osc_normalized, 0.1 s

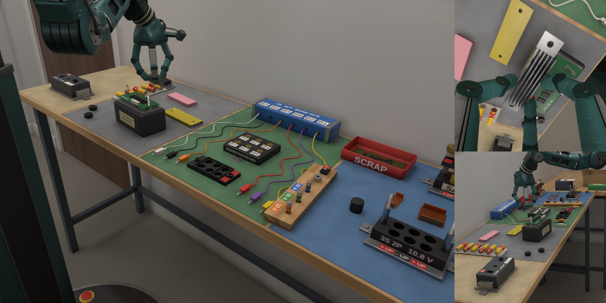R 146 408 945, 2 0 -100, -67 -75 -1, 35, tips 0 -28 153, 21 12 152, -21 12 152. Base. Camera 417 -583 1272, -5 87 -49, 100 7 2

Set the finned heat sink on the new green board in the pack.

[-0.077, -0.047, 0.006, -0.007, -0.002, -0.006, 0.73, 0.000, 0.000, 0.000, 0.000, 0.000, 0.000, 0.000, 0.000, 0.000, 0.000, 0.000, 0.000]
